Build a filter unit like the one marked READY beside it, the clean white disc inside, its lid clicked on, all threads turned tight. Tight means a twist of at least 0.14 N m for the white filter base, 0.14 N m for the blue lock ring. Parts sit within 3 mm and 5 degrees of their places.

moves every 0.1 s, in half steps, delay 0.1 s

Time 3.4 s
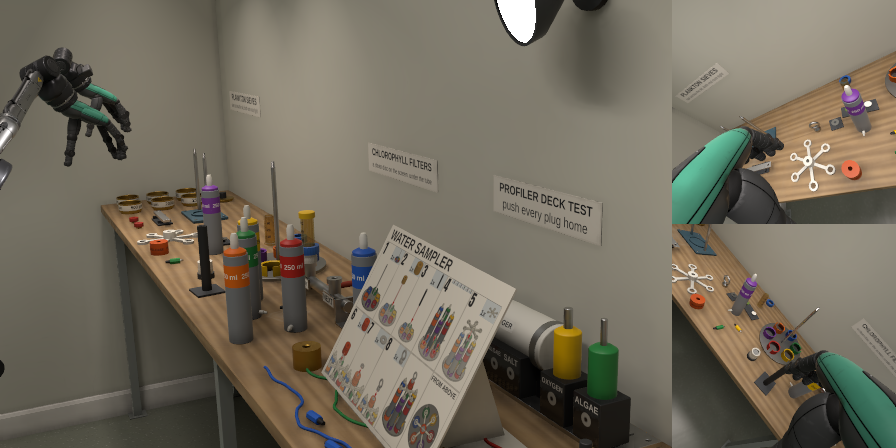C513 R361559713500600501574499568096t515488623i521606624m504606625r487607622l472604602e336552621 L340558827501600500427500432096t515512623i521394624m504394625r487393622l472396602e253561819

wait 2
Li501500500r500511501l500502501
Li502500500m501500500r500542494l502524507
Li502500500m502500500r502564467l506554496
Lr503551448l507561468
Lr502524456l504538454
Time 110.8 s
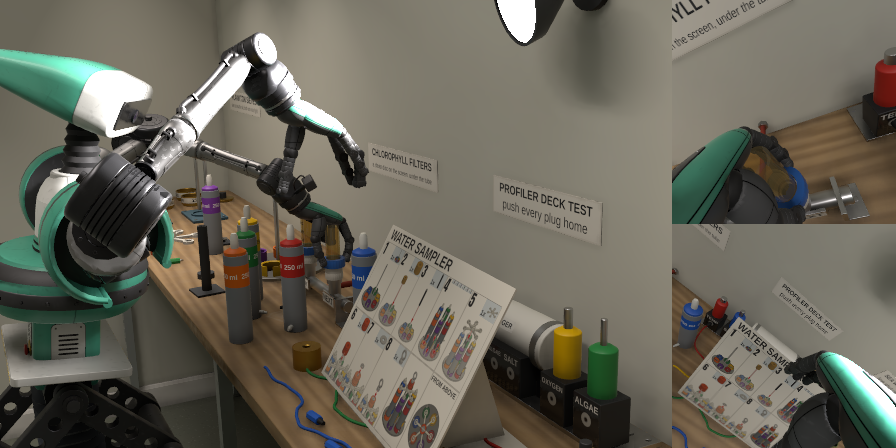C513 R491551566501600500591499541096t515488623i521606624m504606625r487607622l472604602e436542488 L494617685512597480415500448042t516484624i524429625m506426625r490458556l478458551e393552719

L503506500500580500500
L503506500500576500500
L503506500499576498500e509552506
L503504500499580498500e526576502
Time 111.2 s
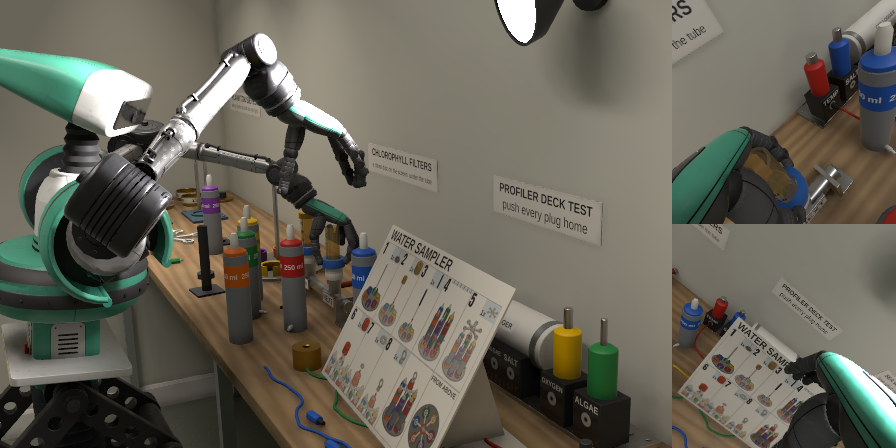C513 R491552566501600501591499541096t515488623i521606624m504606625r487607622l472604602e436542487 L494617685499597477400499502042t516484624i524429625m506426625r490458556l478458551e390555721

L503502500500588500500m500511498r500499500e542582490
L503500500500596500500
L502498499497606500500
L502496496497606500500t498476495
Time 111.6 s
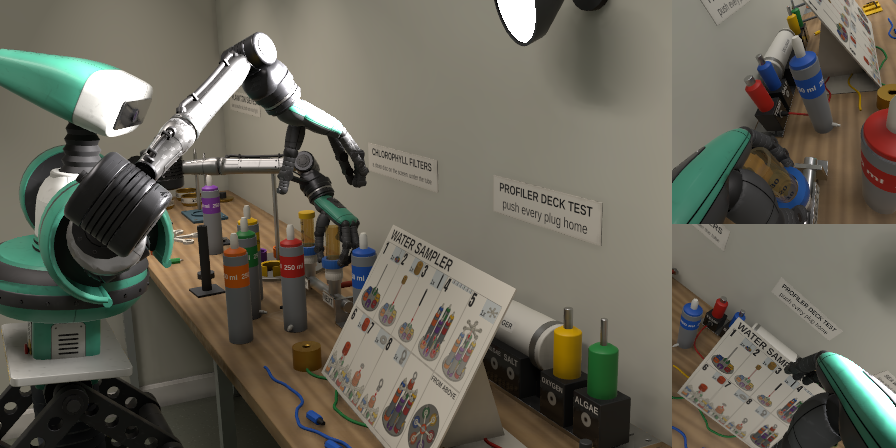C513 R491551566501600500591499541096t515488623i521606624m504606625r487607622l472604602e436542487 L494617685485597483422499563042t517484624i525429625m506427625r490457556l478458551e398569719

L502492496499592498500
L502490496499566498500
L502492499500534500500
L502492499500510500500t497476495
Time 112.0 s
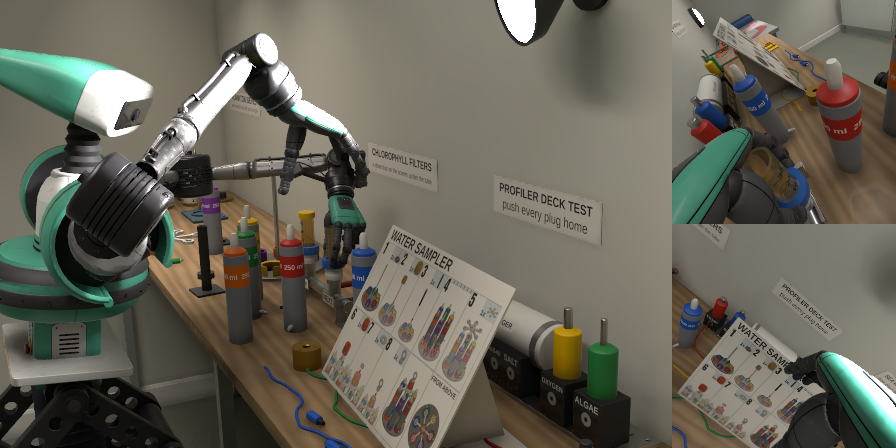C513 R492552567500600500591499541096t515488623i521606624m504606625r487607622l472604602e436542487 L493616685478597493469500595042t517484624i525429625m506427626r490457556l478458551e416572707

hold
hold
L503490500501500492500t499487498i499505499m500506498
L503490500505496482500t501499500i500501500m500501500e469490529
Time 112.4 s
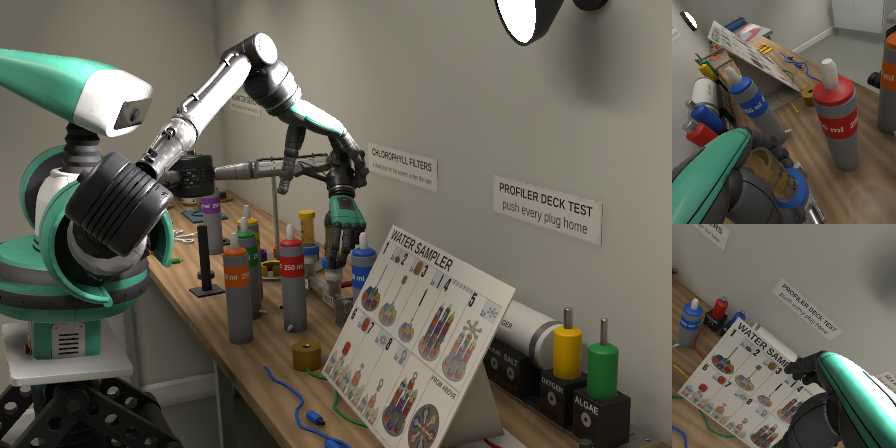C513 R491552567500600500591499541096t515488623i521606624m504606625r487607622l472604602e436542487 L493616685478597494470500596042t515484624i525429625m506426626r490457556l478458551e418572706

L501488502508474480500t501501500i500499500m500499500e443488548
L501488504509450479500t500501500i500499500m500499500e421490558
L500492507511424480500t499501500i499498500m500498500e407486559
L497498507511406485500t500502500i499499500m500498500e407478549
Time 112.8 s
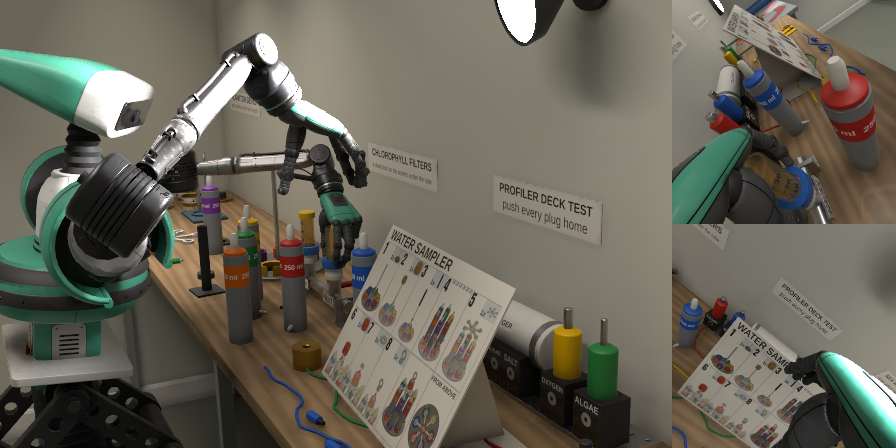C513 R492552566500600501591499541096t515488623i521606624m504606625r487607622l472604602e436542487 L494615686493600497448499585047t517486625i525426626m506424626r490457556l478458551e407570714

L497498502507404490500t499507499i499491499m500491499r500501502l500501501
L498498501503408493500t499504500i499491499m500493499r500502506l500502505
L500498500500410497500t499502500i498491499r500501504l500501504
L499498498500410500500t499499500i499498500r500503504l501501506
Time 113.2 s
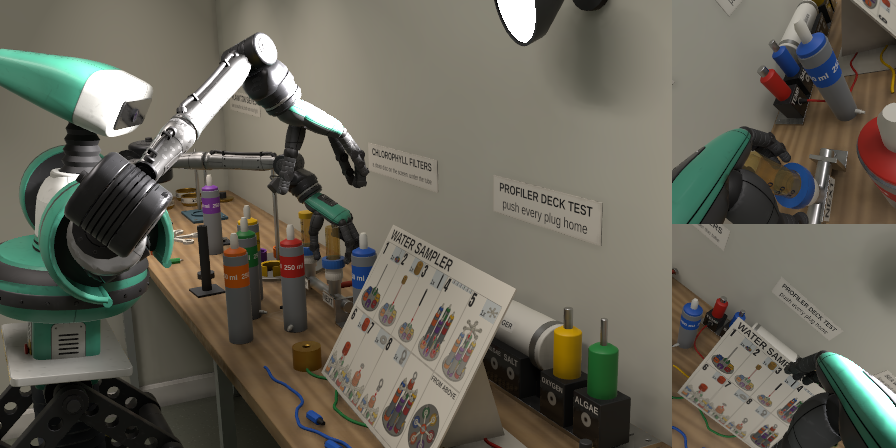C513 R491552566500600500591499541096t515488623i521606624m504606625r487607622l472604602e436542487 L493615686500600500405500532060t516491624i524416625m506417625r490458560l478460553e392565722

L499498498500410500500r500502504e515494494
L500498497500404500500i501502500l501501504
L500500497500394500500l500500502
L500498497502390499500i500501500r500500502
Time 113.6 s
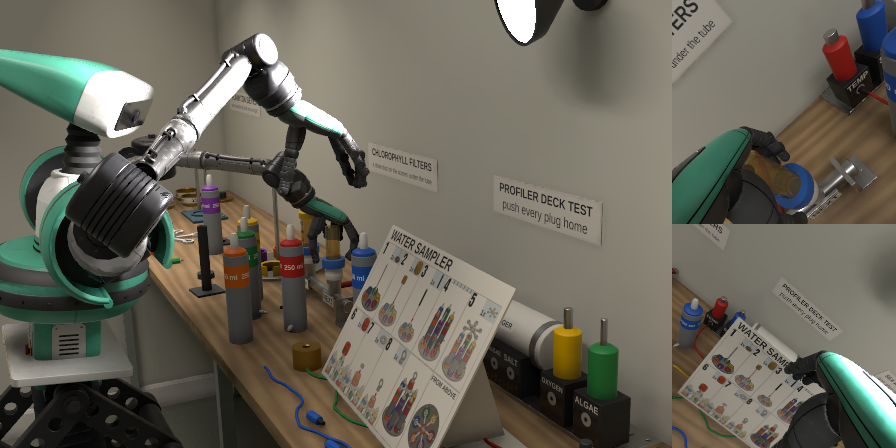C513 R491552567500600500591499541096t515488623i521606624m504606625r487607622l472604602e436542488 L493615686500600499406500465059t515490624i524416625m506416625r490461564l479461559e394563721

L500498497503388500500r500499501e581482452
L500498497501388502500r500499501e586478442
L499498496501388502500
L497502495500388503500e580488429
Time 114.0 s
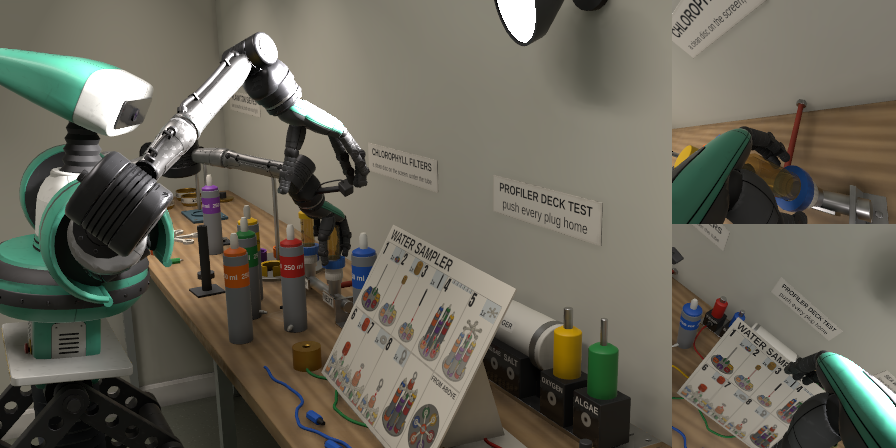C513 R491552566500600500591499541096t515488623i521606624m504606625r487607622l472604602e436541487 L494615686501600499461500408059t515490624i524417625m506416625r490460566l478461559e409560712

L498500494500388503500e571466420
L499500496500388503500e567456411
L500500497500390503500e556478416
L500500497500404500500e544504434
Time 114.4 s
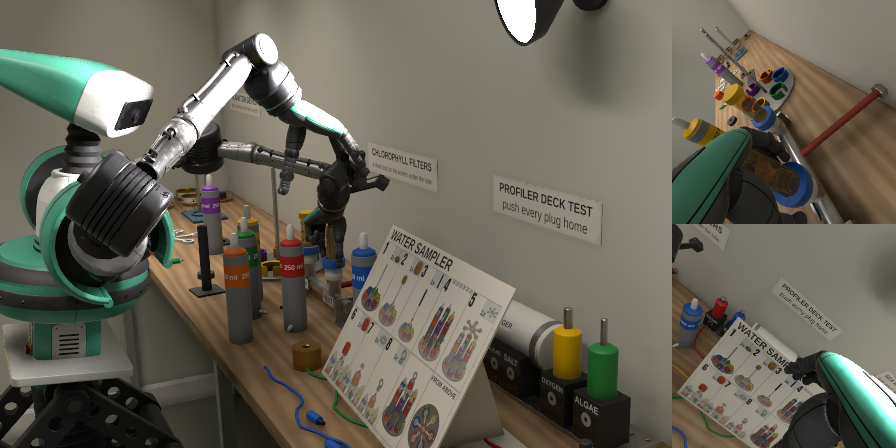C513 R491552567500600500591499541096t515488623i521606624m504606625r487607622l472604602e436542488 L493616685501600500541500409059t515490624i523417625m506416625r490460566l478461559e425555696

L500504497500424500500e532510448
L500504500498454501500
L500500500498482501500
hold
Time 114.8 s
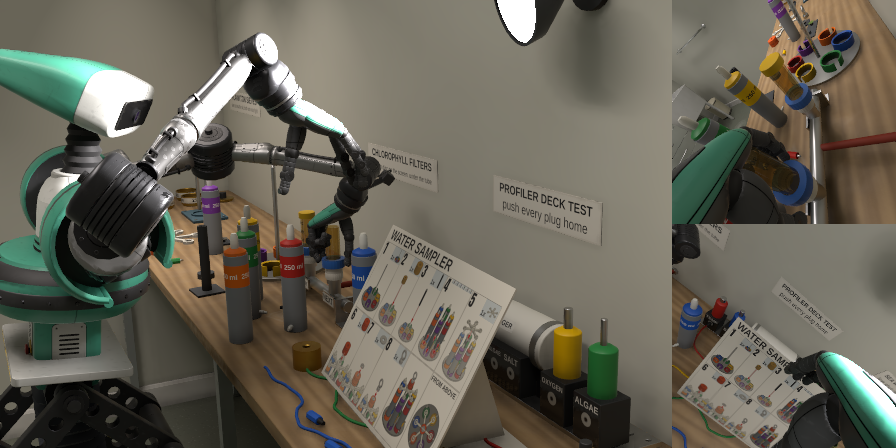C513 R492552567500600500591499541096t515488623i521606624m504606625r487607622l472604602e436542488 L494616685500600500579500438059t515490624i523417625m506416625r490460566l478461559e432556685

hold
Lt500498500i500502500m500502500
Lt500494500i500505500m500505500
Li500505500
Lt500495500i500501500m500505500
Lt500496500i500499500m500505500
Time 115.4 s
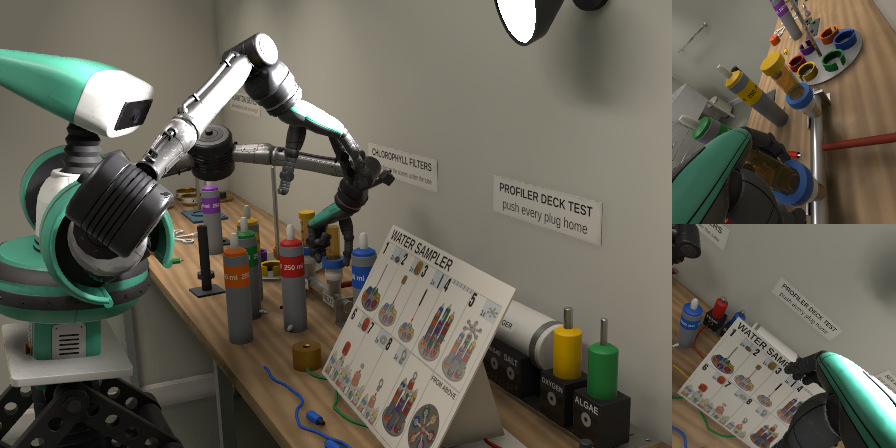C513 R491552567500600500591499541096t515488623i521606624m504606625r487607622l472604602e436542488 L494616685500600500579500438051t515486624i524419625m506420625r490460566l478461559e432556685

Lt500496500m500505500
Lm501500500
L500500500t500497500
Lt500496500i500503500m500504499
Lt501488498i500507500m499509498r500500498l500500498
L500500500500502500500t501481496i499511499m499513497r500500497l501500497
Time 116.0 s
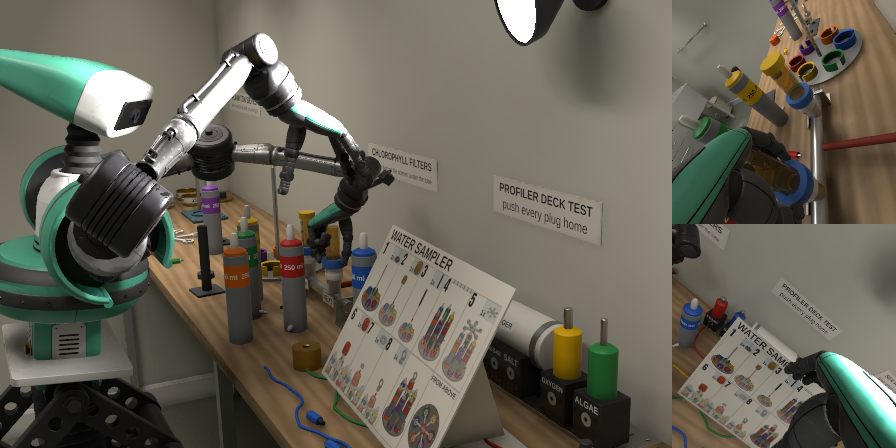C513 R491552566500600500591499541096t515488623i521606624m504606625r487607622l472604602e436542488 L494616685500600500578500438045t515481624i524419625m507422625r490460566l478461559e432556685

L500500500500520500500t501480496
L500498503502546499500t501479495i499511499m500513497r500500497l501499498
L499498506502578499500r500500497l501500498
L499498506500602500500t502480495l500500498e453456555
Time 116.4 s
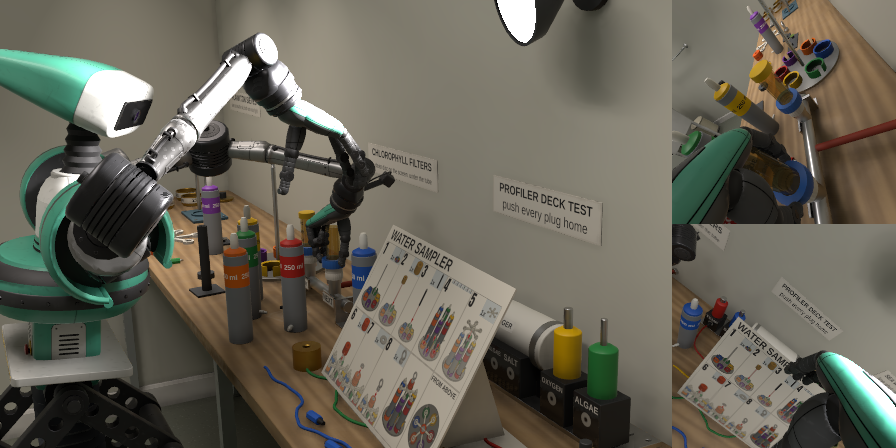C513 R491552566500600501591499541096t515488623i521606624m504606625r487607622l472604602e436542488 L493616685500600500562500421042t514480624i524421625m506424625r490460562l479460556e430554687

L500498507499614498500t503479495r500500497l500500498
L500498507499616498500e432466567
L502498506500616500500t504478495r500499497l500499498
L503498505502616499500e420486567
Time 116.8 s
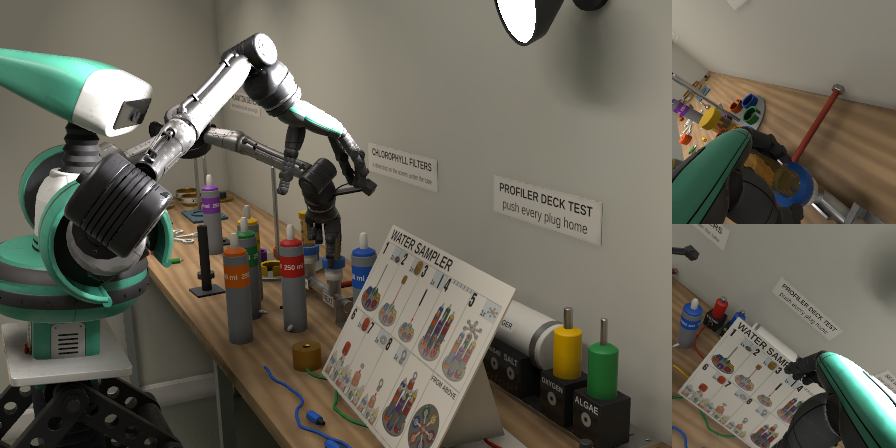C513 R491552566500600501591499541096t515488623i521606624m504606625r487607622l472604602e436542487 L493616686500600500484500401043t514481624i524423625m506425625r491460559l479460554e418546700

L503498505500616497500
L503498505499616498500i499507499m500510497r499499499l500499498e417508559
L504498502499612498500
L504498502499604498500
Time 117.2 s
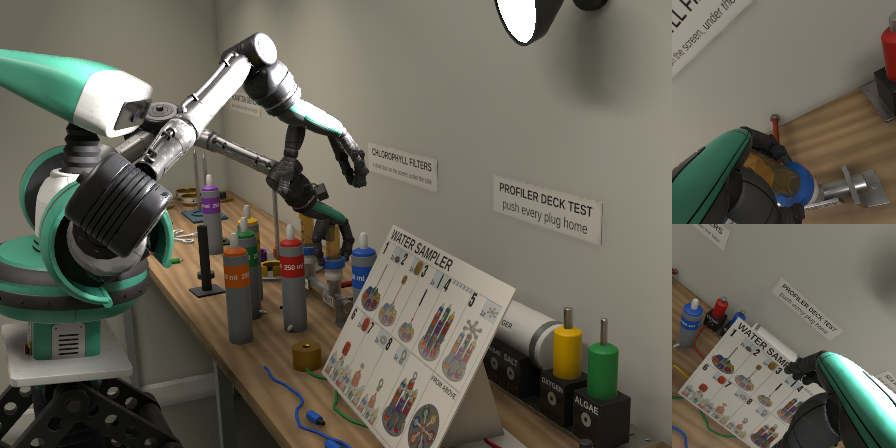C513 R491551567500600501591499541096t515488623i521606624m504606625r487607622l472604602e436542488 L493616686499600500415499447043t515482624i524423625m506426625r490459557l478459552e401546713

L503500500499596498500i499508499r500499499
L504498499500588497500
L504498499500582497500e490526510
L503498498499582498500e501546509
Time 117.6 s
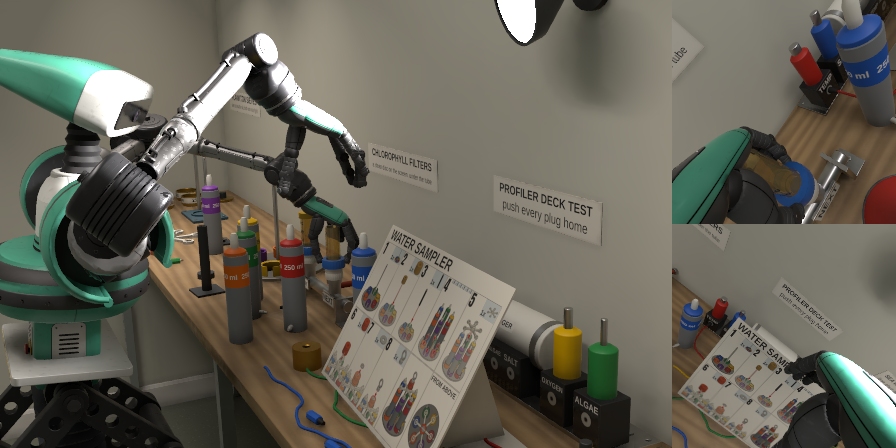C513 R491552567500600500591499541096t515488623i521606624m504606625r487607622l472604602e436542487 L493616687500600500401500512042t515481624i523422625m505426625r490458556l478458551e391552720

L502498496500584500500e516568506
L500500497500586500500
L500500497500596500500
L499500496500606500500t500477495r500499500
